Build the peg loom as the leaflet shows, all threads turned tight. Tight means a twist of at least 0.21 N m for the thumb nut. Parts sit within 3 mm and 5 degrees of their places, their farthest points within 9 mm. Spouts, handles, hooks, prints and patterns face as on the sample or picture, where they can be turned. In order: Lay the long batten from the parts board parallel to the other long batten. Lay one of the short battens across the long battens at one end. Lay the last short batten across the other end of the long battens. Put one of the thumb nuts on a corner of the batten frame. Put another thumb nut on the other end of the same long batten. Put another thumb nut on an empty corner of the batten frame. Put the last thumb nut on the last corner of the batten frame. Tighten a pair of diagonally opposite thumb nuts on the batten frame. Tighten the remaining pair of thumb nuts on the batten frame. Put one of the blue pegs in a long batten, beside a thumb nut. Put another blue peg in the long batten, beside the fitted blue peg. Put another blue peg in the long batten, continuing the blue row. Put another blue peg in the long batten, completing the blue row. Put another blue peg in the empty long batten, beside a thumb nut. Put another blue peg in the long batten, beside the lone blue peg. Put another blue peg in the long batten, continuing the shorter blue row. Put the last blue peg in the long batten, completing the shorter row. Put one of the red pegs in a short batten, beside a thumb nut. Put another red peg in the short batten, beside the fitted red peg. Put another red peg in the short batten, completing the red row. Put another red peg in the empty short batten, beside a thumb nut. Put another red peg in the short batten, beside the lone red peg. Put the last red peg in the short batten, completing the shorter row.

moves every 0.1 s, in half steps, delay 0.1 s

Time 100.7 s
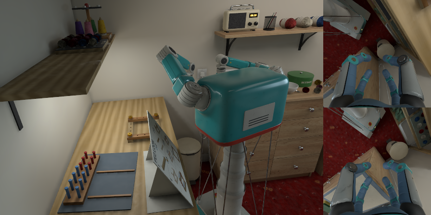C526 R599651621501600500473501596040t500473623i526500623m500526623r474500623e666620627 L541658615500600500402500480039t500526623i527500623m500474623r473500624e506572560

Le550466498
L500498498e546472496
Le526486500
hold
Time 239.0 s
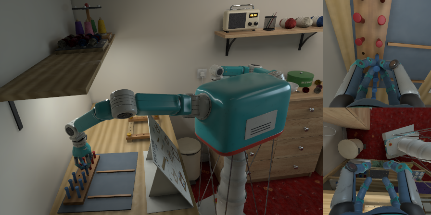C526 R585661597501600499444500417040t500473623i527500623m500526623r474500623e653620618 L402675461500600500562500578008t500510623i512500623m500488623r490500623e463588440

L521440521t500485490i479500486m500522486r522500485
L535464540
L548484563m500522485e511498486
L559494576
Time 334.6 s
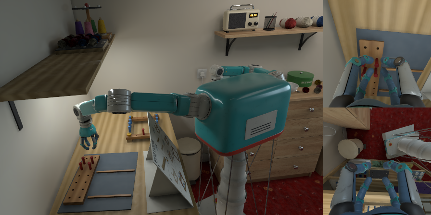C526 R585661597500600499444500417040t500473623i527500623m500526623r474500623e653620618 L399670490500600500562500578027t500520623i520500623m500480623r480500623e456590453

L452536464
L477556478
L491552490
L499538496
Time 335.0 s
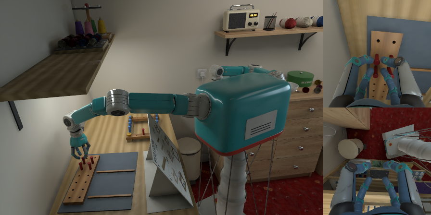C526 R585661597501600499444500417040t500473623i527500623m500526623r474500623e653620618 L390679483500600500563500578026t500520623i520500623m500480623r480500623e453595460

L502520499
hold
hold
hold
Lt500495500i496500501m500505500r505500500
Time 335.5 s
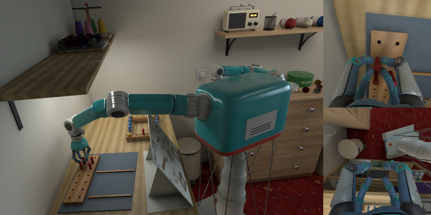C526 R585661597501600499444500417040t500473623i527500623m500526623r474500623e653620618 L390683483500600500563500578026t500520623i520500623m500480623r480500623e452598462

L502498501
Lt500494500i495500500m500505500r505500500
Lt500494500i494500500m500506500r506500500
Lt500495500i494500500m500506500r505500500
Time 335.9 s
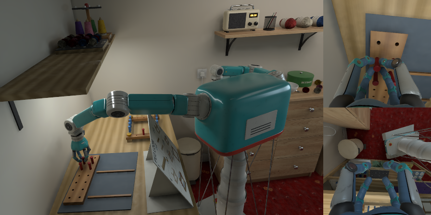C526 R585661597501600499444500417040t500473623i527500623m500526623r474500623e653620618 L390684483500600500563500578016t500514623i516500623m500485623r484500623e452598462

Lt500495500i494500500m500506500r506500500
Lt500496498i494500497m500506497r506500497
L499494498t500490494i486500491m500515491r514500492
L499480498t500486491i480500487m500520486r519500487
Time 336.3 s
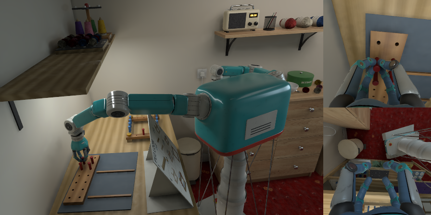C526 R585661597501600499444500417040t500473623i527500623m500526623r474500623e653620618 L390683483500600500563500578009t500510624i511500624m500488624r489500623e452598462

L500464500t500488493i483500490m500518489r516500490
L505446503t500486491i480500487m500521486r519500487
L513438509t500489494i485500491m500516491r514500492
L530452524
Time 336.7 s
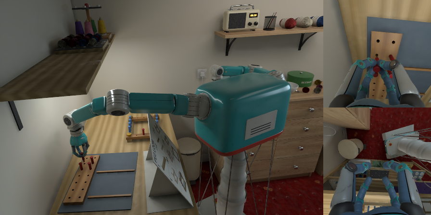C526 R585661597501600499444500417040t500473623i527500623m500526623r474500623e653620618 L391675484500600500562500578007t500509623i510500622m500489623r490500622e453595460

L549474544
L564488558m500516490
L573494568
L578496571
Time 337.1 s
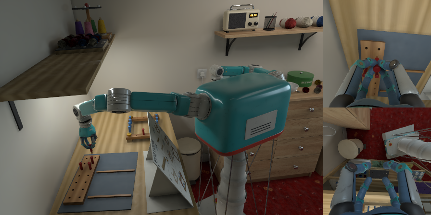C526 R585661597501600499444500417040t500473623i527500623m500526623r474500623e653620618 L402670494500600500562500578007t500510623i511500623m500489623r490500622e456590454

L580498570
L580498570
L578498571
L578498571e494492527
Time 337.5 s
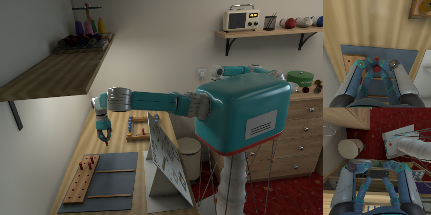C526 R585661597501600499444500417040t500473623i527500623m500526623r474500623e653620618 L419670510500600500563500578007t500510623i511500623m500489623r490500622e456589454

L578496571e492490536
L578496571
L579498568502502499500
L580498570
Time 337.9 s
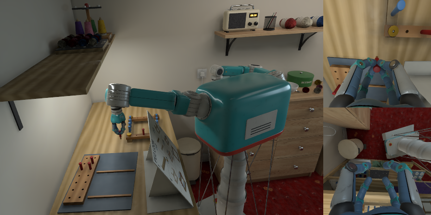C526 R585661597501600499444500417040t500473623i527500623m500526623r474500623e653620618 L436670525500600500563500578007t500510623i511500623m500489623r490500622e454587461

L577498569
L566502559
L552508547e498496555
L531518526
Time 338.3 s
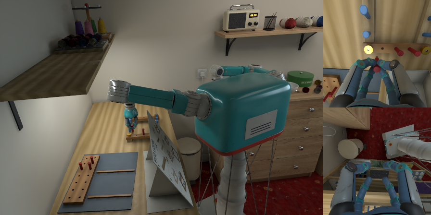C526 R585661597501600499444500417040t500473623i527500623m500526623r474500623e653620618 L451671539500600500563500577007t500510623i511500623m500489623r490500622e453587472

L514524511
L504518501
hold
L499498498
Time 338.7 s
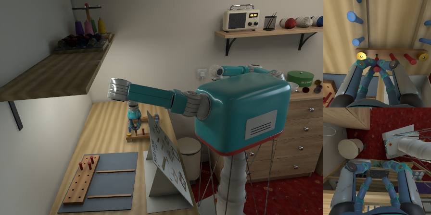C526 R585661597501600499444500417040t500473623i527500623m500526623r474500623e653620618 L454675542500600500563500577007t500510623i511500623m500489623r490500622e452588478

hold
hold
L500500500t500488493
L501502504
L501504504
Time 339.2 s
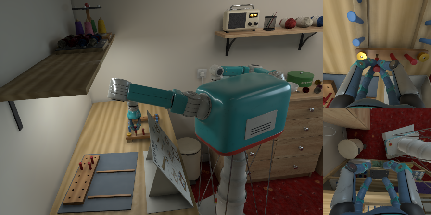C526 R585661597501600499444500417040t500473623i527500623m500526623r474500623e653620618 L454676542500600501563500577007t500510623i511500623m500489623r490500622e452588478

L501504502
L500506500
L500508500
L501510498
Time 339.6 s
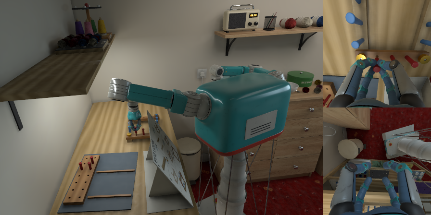C526 R585661597501600499444500417040t500473623i527500623m500526623r474500623e653620618 L454677543500600501563500577007t500510623i511500623m500489623r490500622e452589479

L501512498
L501518498t500487491i483501490m500518489r516501490
L499520498t500485490i481501488m500520487r518501488
L499520498t500484489i479501486m500522485r520501487
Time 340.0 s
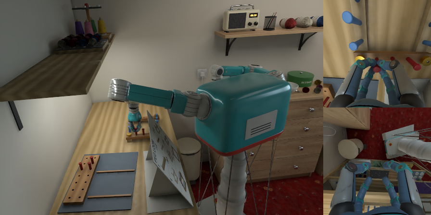C526 R585661597500600499444500417040t500473623i527500623m500526623r474500623e653620618 L454680543500600501563499577007t500509622i510500622m500489622r490500622e452590480

L501520498
L501514496t500484490
Lm500522486
L499512496498500499500
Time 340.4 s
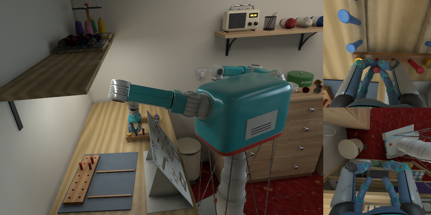C526 R586661597500600499444500417040t500473623i527500623m500526623r474500623e653620618 L454682543499600501563499578006t500509622i510500622m500489622r490500622e452590481

hold
hold
L499504498t500488493i484500491m500517490r515500491
L499498498t500496498i494500497m500506497r505500497
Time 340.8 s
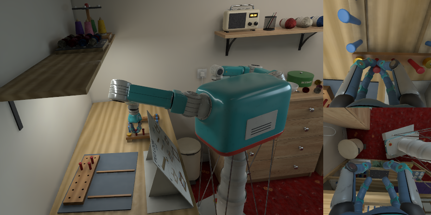C526 R585661597500600499444500417040t500473623i527500623m500526623r474500623e653620618 L454682543500600501563500577006t500509622i510500622m500489622r490500622e452590481

L499496498t500501500i501500500m500499500r499500500
L499492498t500502500i502500500m500498500r498500500
L499478498t500503500i503500500m500497500r497500500
L499464496t500503499i503500499m500496499r497500499
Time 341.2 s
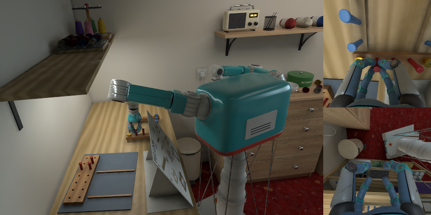C526 R585661597501600499444500417040t500473623i527500623m500526623r474500623e653620618 L453681543500600500563500578011t500512623i512500623m500487623r488500622e452590481

L493454490t500507500i507500500m500493500r493500500
L483454478t500507500
L464470458i505500501m500496501r495500501
L448486438
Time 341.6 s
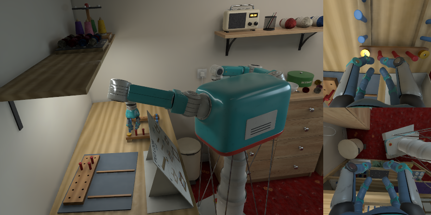C526 R585661597501600499444500417040t500473623i527500623m500526623r474500623e653620618 L451672540500600500563500577025t500519623i518500622m500481622r482500622e452588476

L438496425
L433498422
L433498422
L432498420
